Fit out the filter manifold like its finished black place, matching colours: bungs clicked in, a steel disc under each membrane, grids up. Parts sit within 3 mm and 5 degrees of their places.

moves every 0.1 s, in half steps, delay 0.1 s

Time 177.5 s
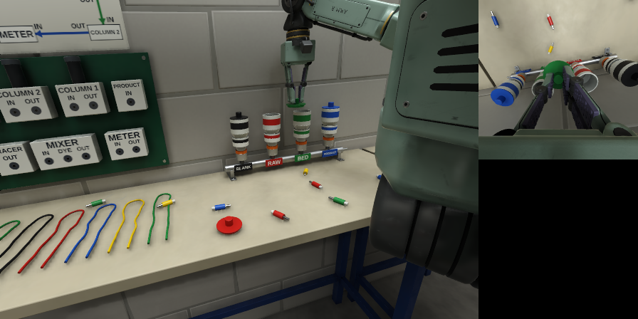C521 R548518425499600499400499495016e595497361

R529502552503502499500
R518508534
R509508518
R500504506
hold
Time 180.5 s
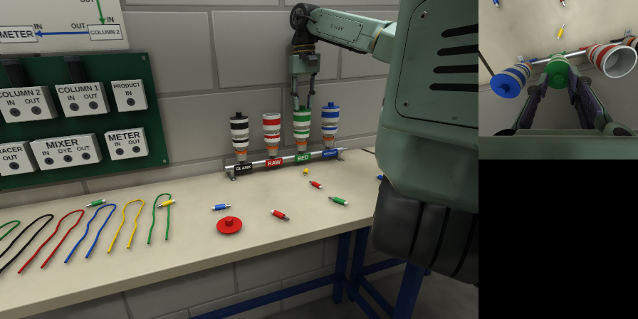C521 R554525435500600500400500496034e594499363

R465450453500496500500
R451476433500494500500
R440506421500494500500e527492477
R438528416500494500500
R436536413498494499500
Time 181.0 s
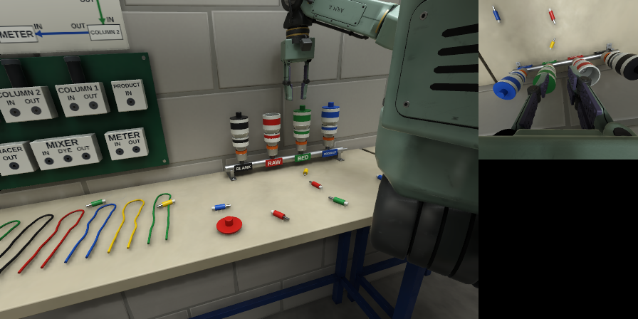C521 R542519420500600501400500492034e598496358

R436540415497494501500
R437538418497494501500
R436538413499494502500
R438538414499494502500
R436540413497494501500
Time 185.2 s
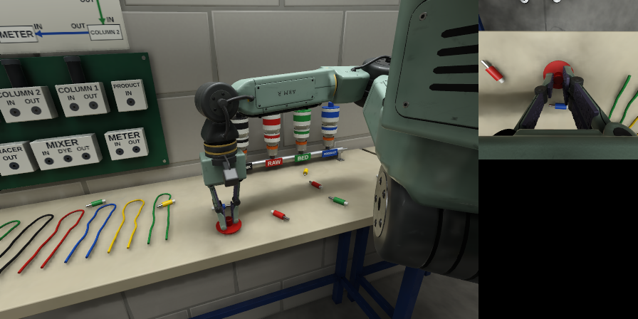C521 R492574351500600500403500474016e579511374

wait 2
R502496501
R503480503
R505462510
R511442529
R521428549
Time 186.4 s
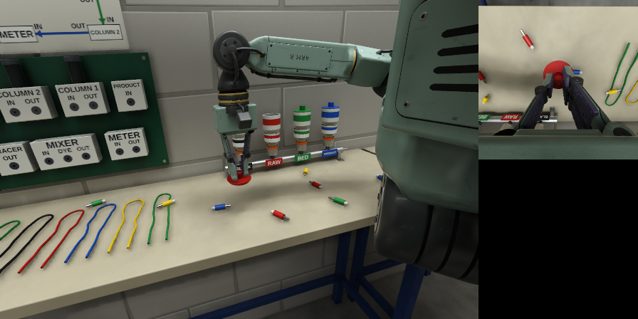C521 R501550371500600500403500474015e590507368

R542438590
R540440587
R542438590
R540440587e494462485
R540438587e489448482
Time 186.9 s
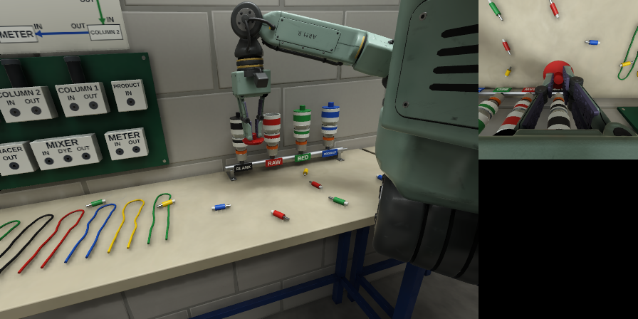C521 R512533394500600499403500474015e591503366

R540438587e480454489
R540438589e473470499
R540442589e464478507
R538450587e461484510
R535476579e465490511
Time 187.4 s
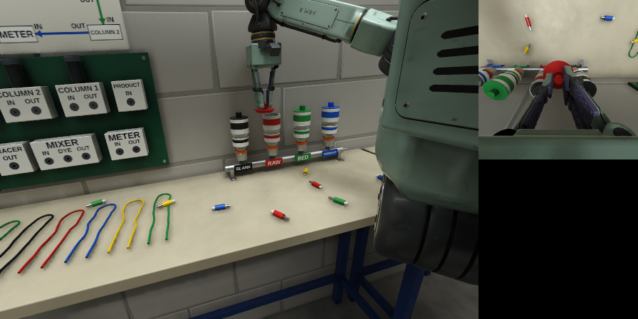C521 R522517417500600499403499474015e584495366

R527506564
R516522539
R506524515
R501516503
R500506500500500500500
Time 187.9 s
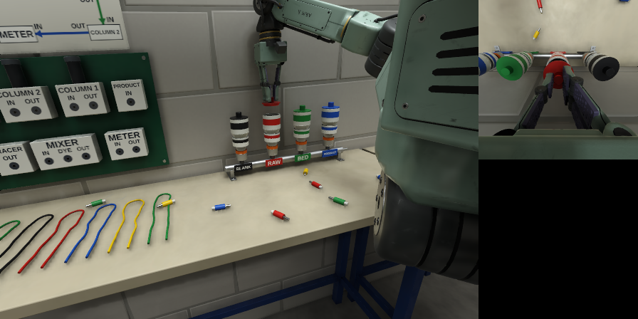C521 R527519428500600500403500474015e582497367

hold
hold
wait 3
R499514502
R499528502
R502532501
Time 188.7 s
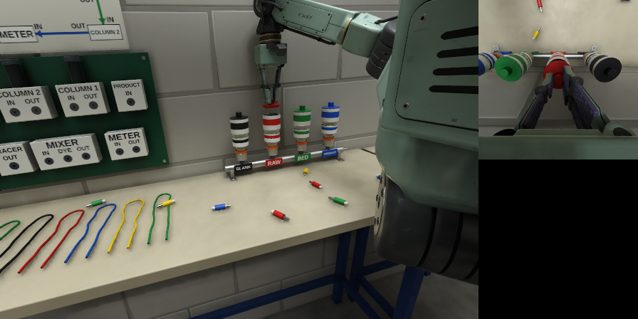C521 R527521428500600500403500474015e583498368

R500526500
R500520500
R500516500
R502510501
hold
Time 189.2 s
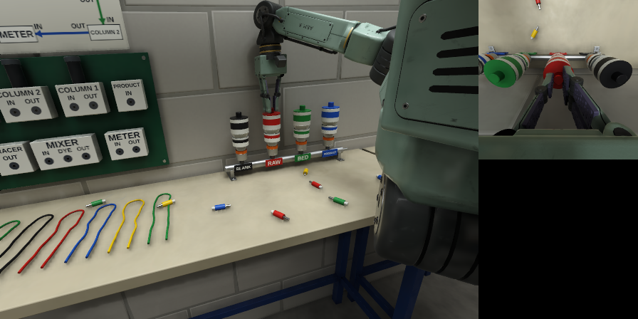C521 R527527428500600500403500474015e585500368

hold
hold
R500502500500500500518
hold
hold
hold
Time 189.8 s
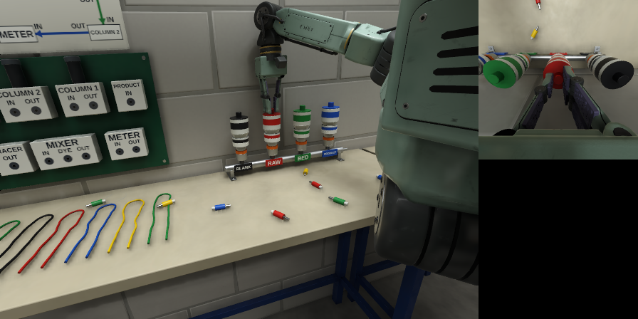C521 R527527428500600500403500474022e585501368

hold
hold
hold
hold
R501484498500500500540
R502466494500500500540
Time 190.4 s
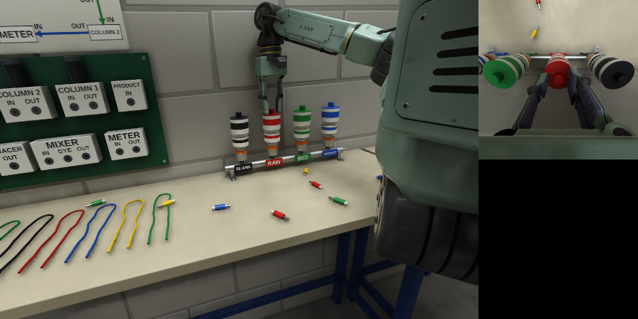C521 R527526428500600500403500474035e585500368

R511448480500500500540
R523444463500500500540
R537460441500500500540
R544484424500500500540
R552506414498500499540
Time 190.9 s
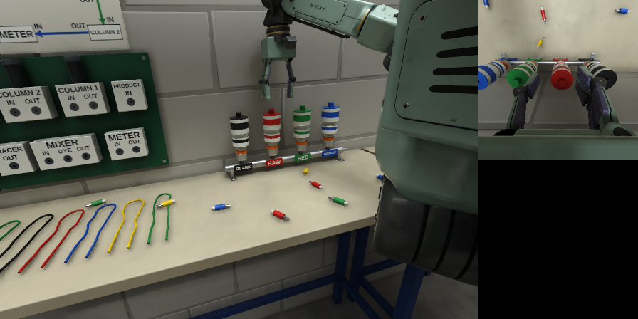C521 R534516417500600501403500474074e593495361

R553518412498500499540
R549522415497500501537
R548522419e570504435
R542518432e557486431
R533514446e540488444
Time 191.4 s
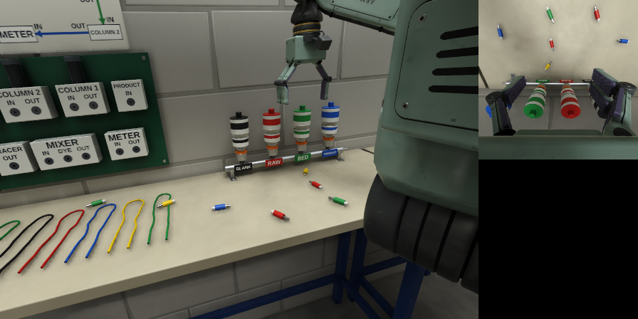C521 R547520396500600501403500474118e612497345

R521510463e526500467
R514508477
hold
hold
R500500500
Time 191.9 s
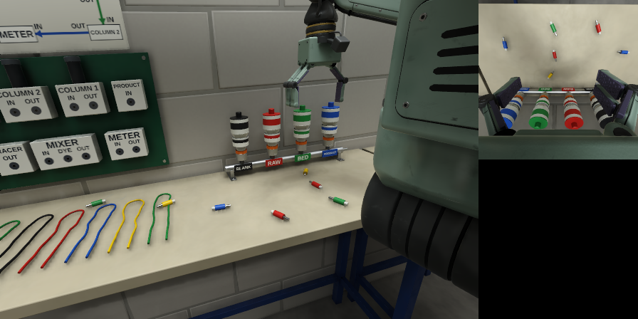C521 R550522390500600500403500474120e616497340

hold
hold
hold
hold
hold
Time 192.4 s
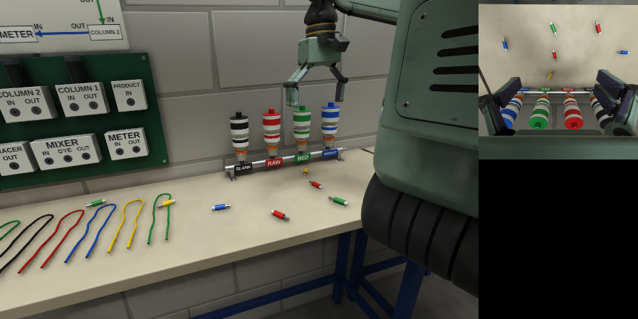C521 R550522390500600500403500474120e616497340

hold
hold
hold
hold
hold
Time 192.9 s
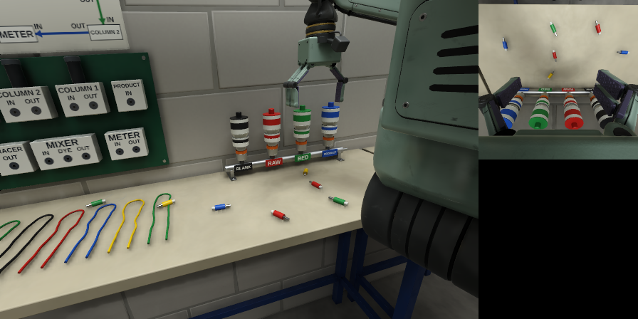C521 R550522390500600500403500474120e616497340

done
